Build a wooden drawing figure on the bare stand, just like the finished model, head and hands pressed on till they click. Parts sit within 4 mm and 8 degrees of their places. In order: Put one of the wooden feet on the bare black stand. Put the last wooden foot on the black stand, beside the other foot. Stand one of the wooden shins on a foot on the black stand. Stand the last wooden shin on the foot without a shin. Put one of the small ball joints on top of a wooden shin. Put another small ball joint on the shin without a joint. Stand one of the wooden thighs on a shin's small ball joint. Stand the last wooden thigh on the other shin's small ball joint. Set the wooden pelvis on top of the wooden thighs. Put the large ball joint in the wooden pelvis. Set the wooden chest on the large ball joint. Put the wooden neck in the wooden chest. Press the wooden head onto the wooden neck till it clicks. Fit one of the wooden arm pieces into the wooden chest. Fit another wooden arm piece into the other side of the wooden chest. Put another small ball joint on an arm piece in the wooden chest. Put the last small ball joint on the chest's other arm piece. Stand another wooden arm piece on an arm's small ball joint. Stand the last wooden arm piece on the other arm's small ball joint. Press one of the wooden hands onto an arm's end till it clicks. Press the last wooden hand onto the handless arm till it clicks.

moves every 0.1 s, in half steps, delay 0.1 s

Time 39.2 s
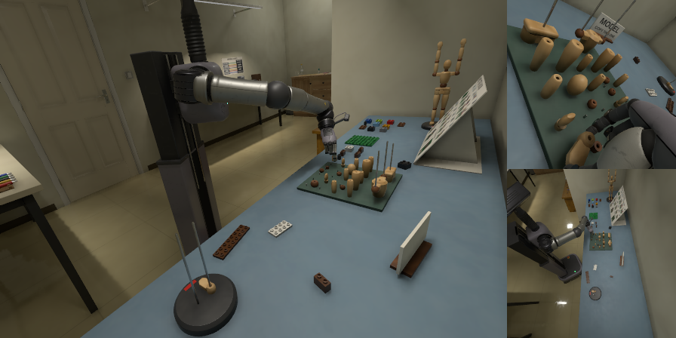C523 R572592470514599497477500403025t513514605i513566605m506538552r491536547e518524448

R460470440500480500500e486474394
R448466422500474500500e473466374
R437466408500470500500e458456363
R430468399500466500500e443456363
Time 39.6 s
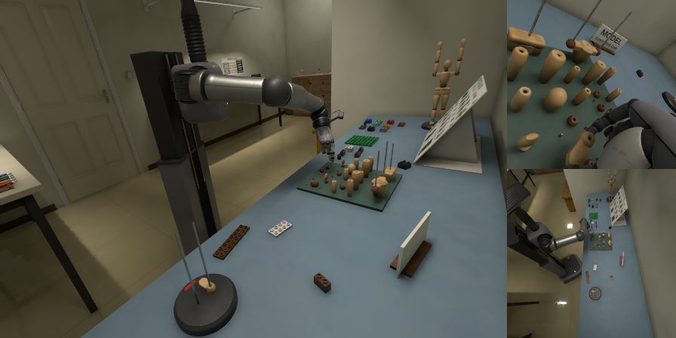C523 R564587456514599499492500400025t513514605i513566605m506538552r491536547e514518427

R427468395499468502500e432458374
R427470395499470502500e417460378
R426470397499474502500e408466389
R426470397499478502500
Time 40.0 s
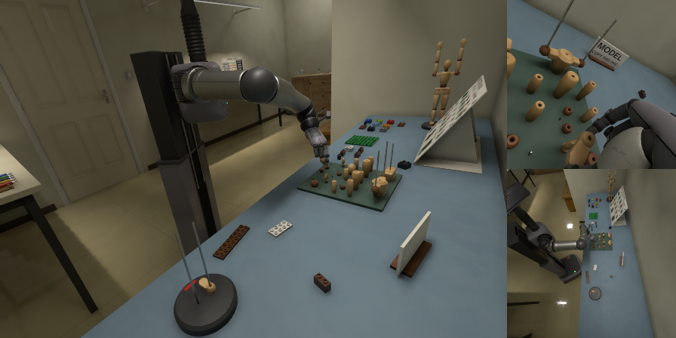C523 R550582437514599501511500401025t513514605i513566605m506538552r491536547e499511404

R426470397497482503500
R427470395497484503500
R429472396497486501500
R429470396499486502500
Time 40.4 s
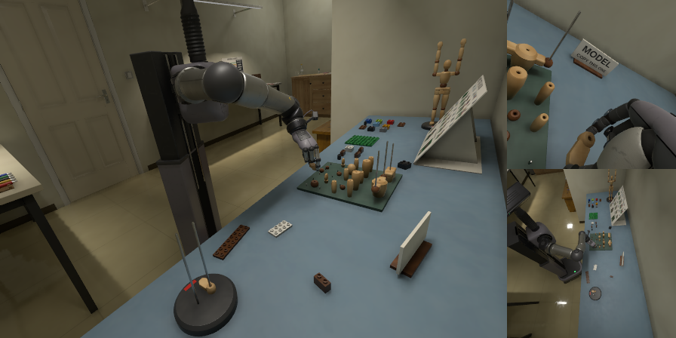C523 R537576417513599502522499402025t513514605i513566605m506538552r491536547e477506389

R426472397499486502500
R426470397497486501500
R424472398497484501500
R424472398497484501500
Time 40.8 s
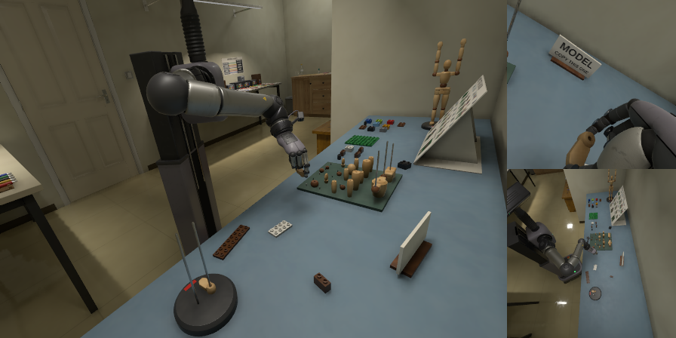C523 R524571398512599503531499405025t513514605i513566605m506538552r491536547e447510383

R420472401497482503500t499509499r500501499e334552532
R417470402497480503500e347544548
R413470403497478503500
R412470404497478501500
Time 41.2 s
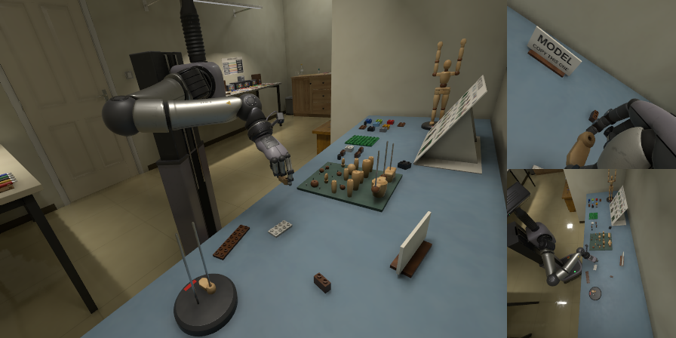C523 R510566380511599503543498410025t512514605i513566605m506538552r491536547e418519391

R411470406497478501500
R413470407496478500500
R413470407496476500500
R413470407497476501500t502509499
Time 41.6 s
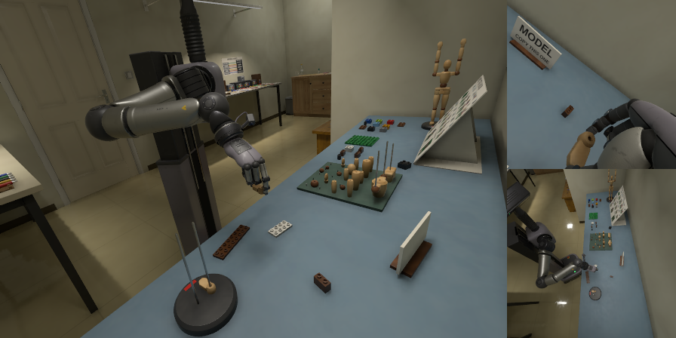C523 R494561363511599504556497417025t511514605i513566605m506538552r491537547e403522402

R413468407497476503500
R414468410497476501500
R414468411499476502500e492504510
R414468411499476502500e503506499
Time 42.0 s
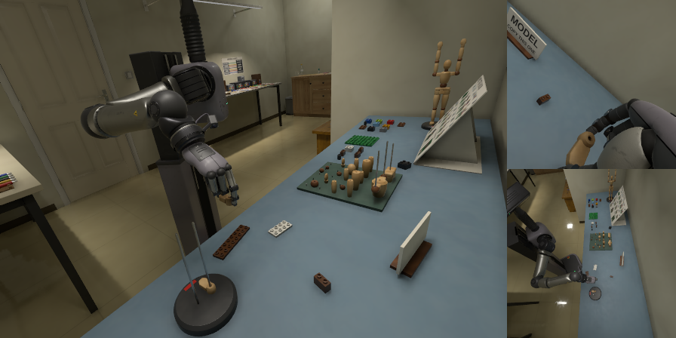C523 R478555346510599504567496426025t513514605i513566605m506538552r491537547e398522406

R419472418499476502500e511506489
R429480427497480501500
R443490444499484502500
R459496459500488500500
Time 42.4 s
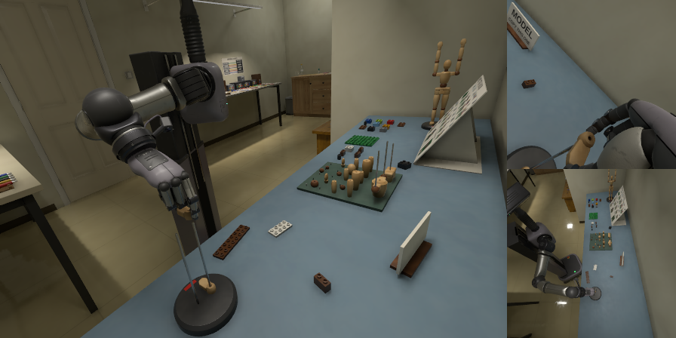C523 R464551332509599505576496435025t513514605i513566605m506538552r491537547e400522404

R478500475500492500500
R489504489
hold
R500502500
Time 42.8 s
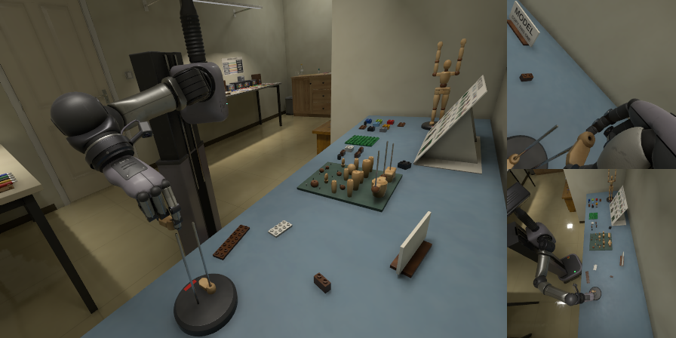C523 R461552328509599506579496438025t513514605i513566605m506538552r491537547e402522403

R502500501499500502500
R502498501
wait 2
R501502503502500501500
R502506501504502500500
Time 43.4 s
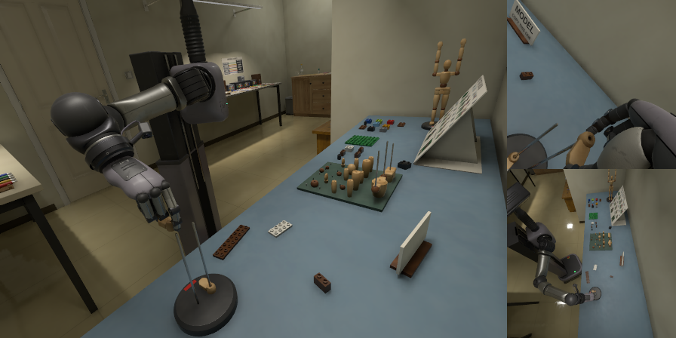C523 R461552328509599506579497438025t513514605i513566605m506538552r491537547e402522403

R502512501506502500500
R502514501506502502500
R501514503504500502500
R501512503502500501500
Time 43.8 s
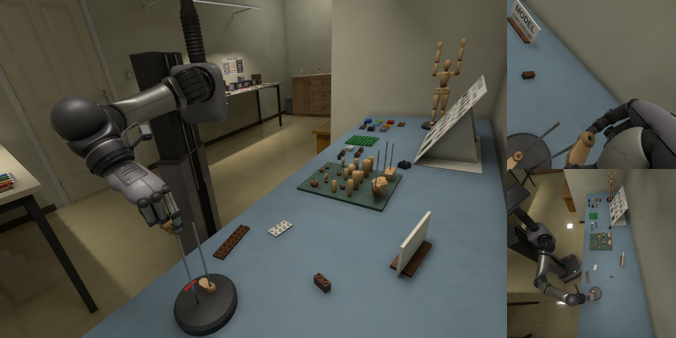C523 R461554328508599509578499437025t513514605i513566605m506538552r491537547e402522402

R502508501
R502506501
hold
hold
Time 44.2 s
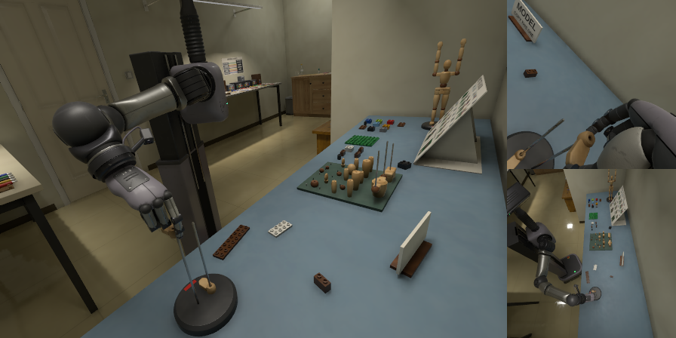C523 R461556328508599509578500437025t513514605i513566605m506538552r491537547e402522402

Rt500508499i501492499
Rt499505499i500495499m500499501r500499501
Rt499504499m500499503r500499502
Rr500499503
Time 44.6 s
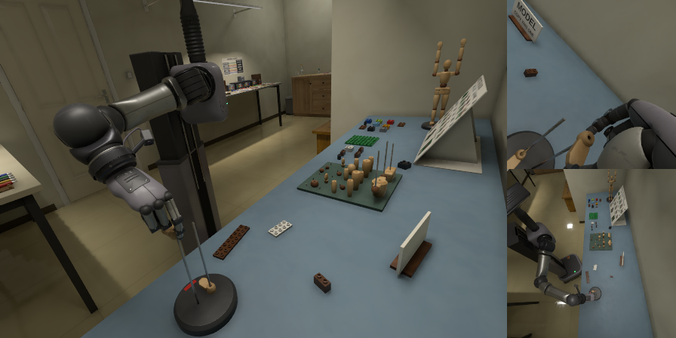C523 R461556328508599509578500437025t512514605i513566605m506538553r491536547e402522402

Rm500500503r500499503
R503498503
hold
hold
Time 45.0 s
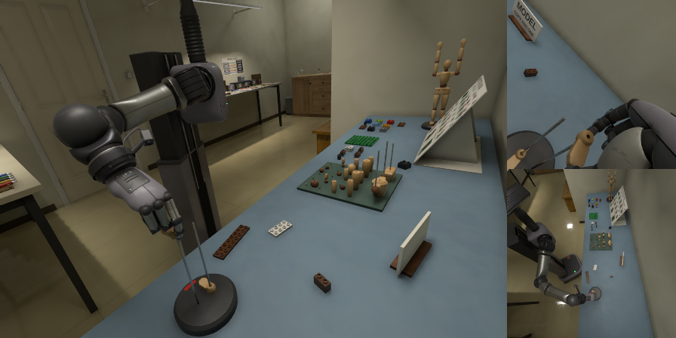C523 R461556328508599509578500437024t512514604i512566605m506537556r492535550e402522402

hold
R503502503
R503508503
R503522503503500497500
